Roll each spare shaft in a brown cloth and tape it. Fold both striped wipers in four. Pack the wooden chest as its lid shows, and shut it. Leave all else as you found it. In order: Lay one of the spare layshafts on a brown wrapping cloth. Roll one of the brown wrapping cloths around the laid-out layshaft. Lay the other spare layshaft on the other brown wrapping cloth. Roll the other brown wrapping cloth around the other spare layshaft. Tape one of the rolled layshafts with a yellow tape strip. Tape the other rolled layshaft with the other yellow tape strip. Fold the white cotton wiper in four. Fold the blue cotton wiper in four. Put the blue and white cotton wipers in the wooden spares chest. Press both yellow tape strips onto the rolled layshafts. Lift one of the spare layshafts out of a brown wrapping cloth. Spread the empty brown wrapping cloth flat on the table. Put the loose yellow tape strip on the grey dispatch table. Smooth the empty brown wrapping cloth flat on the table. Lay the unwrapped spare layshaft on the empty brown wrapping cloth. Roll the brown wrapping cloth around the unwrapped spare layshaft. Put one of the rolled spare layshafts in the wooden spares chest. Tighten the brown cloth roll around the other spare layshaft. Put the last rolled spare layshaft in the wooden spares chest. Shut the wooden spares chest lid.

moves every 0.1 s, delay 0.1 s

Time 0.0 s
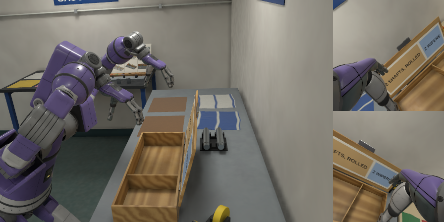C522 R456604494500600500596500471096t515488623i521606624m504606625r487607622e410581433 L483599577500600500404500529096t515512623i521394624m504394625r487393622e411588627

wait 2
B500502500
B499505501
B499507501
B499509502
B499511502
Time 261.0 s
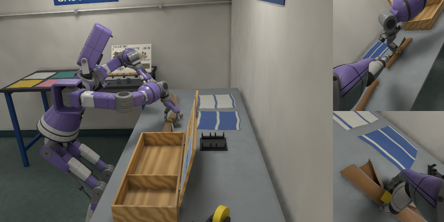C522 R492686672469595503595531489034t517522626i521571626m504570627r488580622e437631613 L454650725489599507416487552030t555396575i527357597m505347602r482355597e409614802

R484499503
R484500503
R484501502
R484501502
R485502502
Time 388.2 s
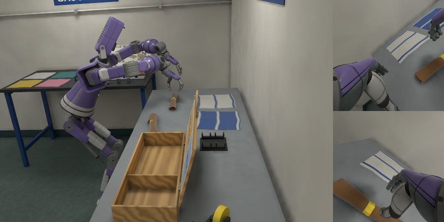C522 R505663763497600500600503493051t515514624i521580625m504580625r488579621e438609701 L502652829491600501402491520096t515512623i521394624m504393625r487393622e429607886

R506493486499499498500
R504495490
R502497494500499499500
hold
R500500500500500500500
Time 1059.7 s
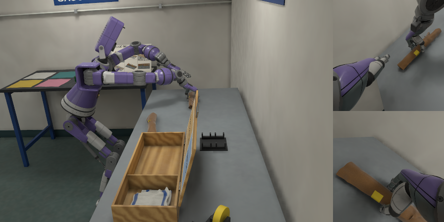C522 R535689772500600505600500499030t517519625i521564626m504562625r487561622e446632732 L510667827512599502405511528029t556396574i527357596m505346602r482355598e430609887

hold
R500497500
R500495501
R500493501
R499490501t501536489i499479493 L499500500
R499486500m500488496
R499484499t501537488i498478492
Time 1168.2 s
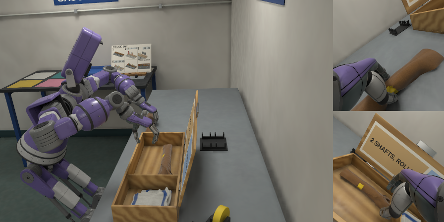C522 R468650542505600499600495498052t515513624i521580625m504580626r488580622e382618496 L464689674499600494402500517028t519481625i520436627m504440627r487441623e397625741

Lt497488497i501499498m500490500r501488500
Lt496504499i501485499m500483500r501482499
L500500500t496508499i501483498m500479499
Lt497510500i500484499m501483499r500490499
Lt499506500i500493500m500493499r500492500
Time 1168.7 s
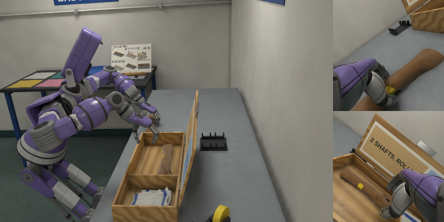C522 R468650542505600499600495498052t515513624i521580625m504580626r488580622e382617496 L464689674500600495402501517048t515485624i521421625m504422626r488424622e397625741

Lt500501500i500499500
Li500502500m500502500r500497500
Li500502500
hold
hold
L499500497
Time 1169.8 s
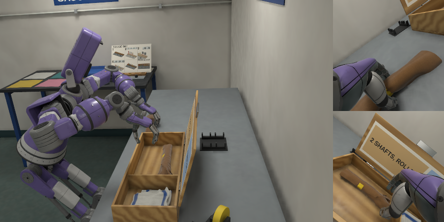C522 R468650542505600499600495498052t515513624i521580625m504580626r488580622e383618496 L463689670499600495401500516054t515488624i521419625m504419625r488418622e400624740

hold
L500500500
Lt500497500i500503500m500503500r500503500
Lt500495500i500505500m500505500r500505500
Li500505500m500505500r500505500
Lt500496500i500505500m500505500r500505500
Lt500496500i500505500m500505500r500505500
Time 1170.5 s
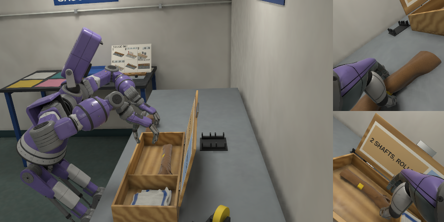C522 R468650542505600499600495498052t515513624i521580625m504580626r488580622e383618496 L463689670499600495401500516045t515484624i521423625m504424625r488423622e400624740

Lt500496500i500505500m500505500r500505500
Lt500496500i500505500m500505500r500505500
Lt500496500i500505500m500505500r500505500
Lt500496500i500505500m500505500r500505500
Lt500496500i500506500m500505500r500505500
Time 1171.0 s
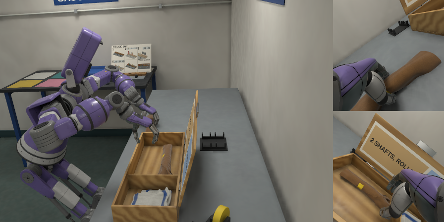C522 R468650542505600499600495498052t515513624i521580625m504580626r488580622e383618496 L463689670499600495401500516033t515479624i521430626m504431625r488431622e400624740

Lt500495500i500506500m500505500r500505500
Lt500494500i500507500m500506500r500505500
Lt500498499i500508499m500506499r500506500
Li500510499m500507499r500506500
Li500504499m500507499r500507499
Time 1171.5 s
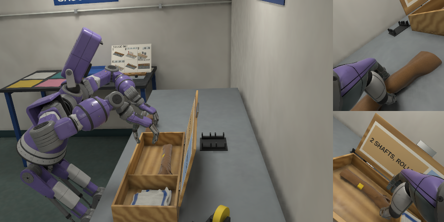C522 R468650542505600499600495498052t515513624i521580625m504580626r488580622e383618496 L463689670500600495401500516032t515481625i521434627m504436626r487437622e400624740

Lr500507499
Lt500496500m500506500r500507499
Li500504499m500502499r500505499
Lt500483497i499510497m500505497r501505498
Lt502470493i499516495m500508496r501506497
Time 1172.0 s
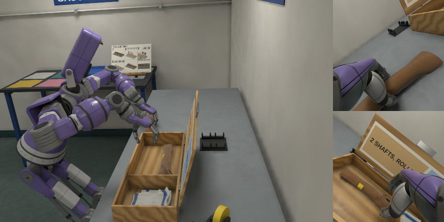C522 R468650542505600499600495498052t515513624i521580625m504580626r488580622e383618496 L463690670499600495401500516031t516484625i521437626m504439626r487441623e400624740

Lt503462489i499521493m501510496r501507497
Lr501506497
Lt502463489i499520492
Li498521492m500511496
Lt502462488
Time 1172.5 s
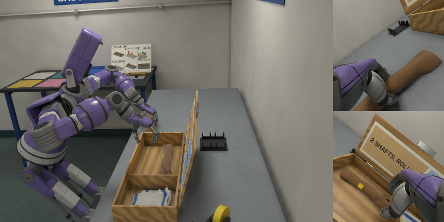C522 R468650542505600499600495498052t515513624i521580625m504580626r488580622e383618496 L463690670500600495401501516029t516483625i522437626m505439625r487441622e400624740

Lr501505498
Li499522492m500512496
hold
Lt502462488
hold
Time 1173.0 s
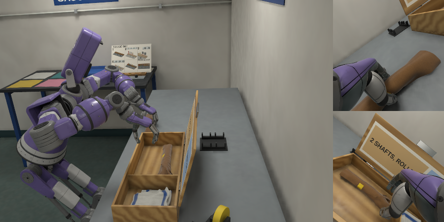C522 R468650542505600499600495498052t515513624i521580625m504580626r488580622e383618496 L463690670500600495401501516029t517483625i521437626m503439626r488441622e400624740

hold
L500498500t502461488i499523491
L500496500
L500492500
L500489500m501513495
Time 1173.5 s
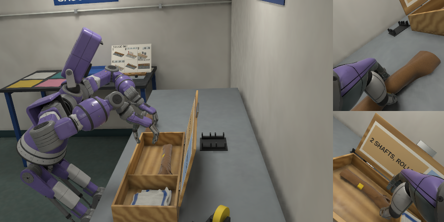C522 R468650542505600499600495498052t515513624i521580625m504580626r488580622e383618496 L463689670499600495401500516029t517482625i521437626m503440626r488441622e400624740

L501486500
L501485500i499524491
L500482499
L500485499
Lm502513494
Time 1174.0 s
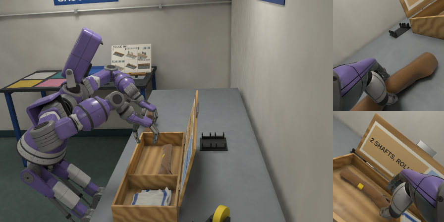C522 R468650542505600499600495498052t515513624i521580625m504580626r488580622e383618496 L463684670499600495401500516029t517482625i521437627m503440627r488441622e399623740

L500495500
hold
hold
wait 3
R497499495 L500492500
R495498488 L500488500499500501500
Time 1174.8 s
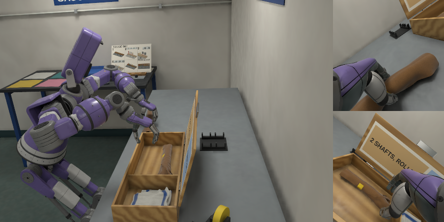C522 R468650542505600499600495498052t515513624i521580625m504580626r488580622e383618496 L463684670499600495401500516029t517482625i521437627m504440627r488441622e399623740

R492497479501501500500 L500483499498501501500
R489497473501502500500 L501480499t501461488
R487496468500502500500 L502476498498502500500
R486495463 L503473498498502501500
R485495462500501500500 L503472497498502501500
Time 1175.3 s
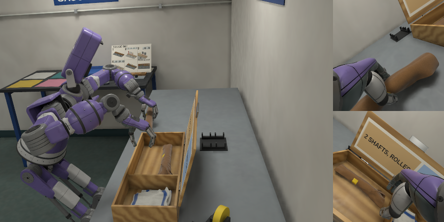C522 R464649531505600500600495496052t515513624i521580625m504580626r488580622e374620494 L464677670499600492402500518028t517482625i521437627m504440627r488441622e398622741

R485495461500502500500 L504472496498502501500
R485495462500502500500 L504474494
R485494461500502500500 L504475492499501500500
R485495460500502500500 L504475488499502500500e509487495
R485495462499502500500 L504477486e512486493
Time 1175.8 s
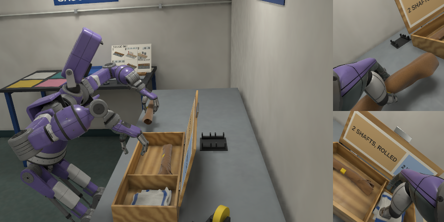C522 R458646511505600500600495494052t515513624i521580625m504580626r488580622e362623493 L466665667498599489402500520028t517482625i521437627m504440627r488440622e400619740

R486495462499502500500 L505478484499502500500
R486495463500502500500 L504481484
R490497475 L503485489
R494498487 L501490494
R497499494 L500493498
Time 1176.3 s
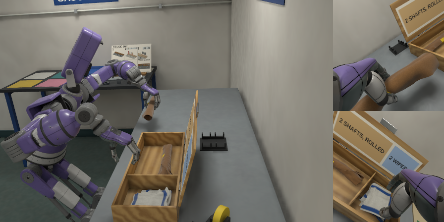C522 R452644492505600500599495491052t515513624i521580625m504580626r488580622e356625493 L469657660497599488403500523029t517482625i521437627m504440627r488440622e406613736

R497499495500501500500 L500494498500501500500
R497500494 L500494497
R497500494500501500500 L500494497
R498499496 L500494497
L500493497
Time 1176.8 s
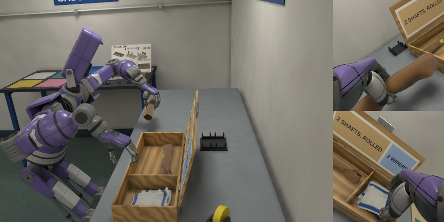C522 R451643489505600500599495490052t515513624i521580625m504580626r488580622e356625493 L469656659497599489403500524029t517482625i521437627m504440627r488440622e407612735

L500493497
L500493498
L500494498
L500495499
hold
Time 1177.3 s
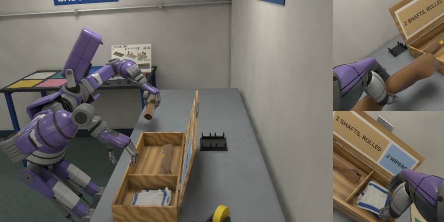C522 R451643489505600500599495490052t515513624i521580625m504580626r488580622e356625493 L469655658497599489403500524029t517482625i521437627m504440627r488440622e408611735

hold
hold
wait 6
L499495496
L500495491
L500494484
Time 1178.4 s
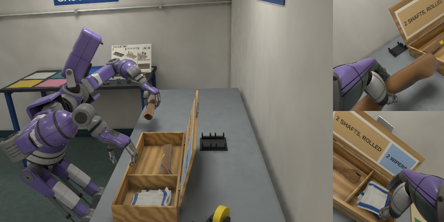C522 R451643489505600500599495490052t515513624i521580625m504580626r488580622e356625493 L469655657497599488403500524029t517482625i521437627m504440627r488440622e410611734

L500494479
L500493475
L500493472
L499493471
L499495470499500501500e519488478
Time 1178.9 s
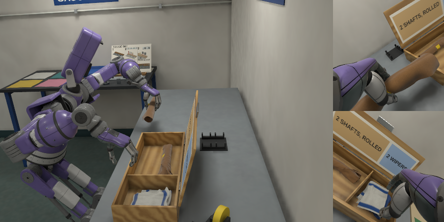C522 R451643489505600500599495490052t515513624i521580625m504580626r488580622e356625493 L470654646497599489403500524029t517482625i521437627m504440627r488440622e417607728

L499495471e518488476
L499494471e517488475
L499494471e516489475
L499494470e516490473
L499494471e515492473
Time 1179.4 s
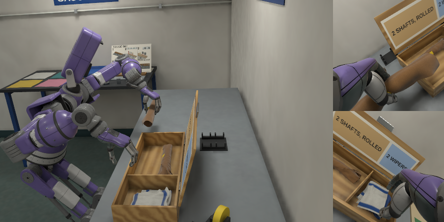C522 R451643489505600500599495490052t515513624i521580625m504580626r488580622e356625493 L471654631496599488403499524029t517482625i521437627m504440627r488440622e428602716

L499495471e514493473
L499496471e513493471
L498496471e511492472
L498495471e510493472
L498495471e509493471
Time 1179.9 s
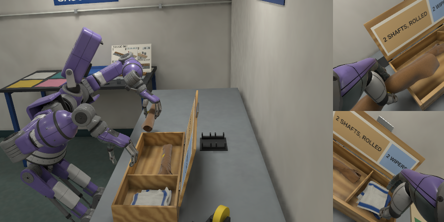C522 R451643489505600500599495490052t515513624i521580625m504580626r488580622e356625493 L471653614497599488403499524029t517482625i521437627m504440627r488440622e437598699

L498495471e508494471
L498496471e507495471
L498496471e506496471
L498496470e506498470
L498496471e505500471
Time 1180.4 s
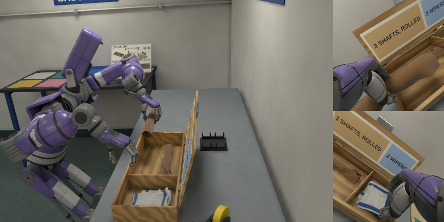C522 R451643489505600500599495490052t515513624i521580625m504580626r488580622e356625493 L471653600497599488403499524028t517482625i521437627m504440627r488440622e441596687

L498496471e503498471
L498497472e502499471
L498497471e501499470
L497498472e500499471
L497497472e499499471
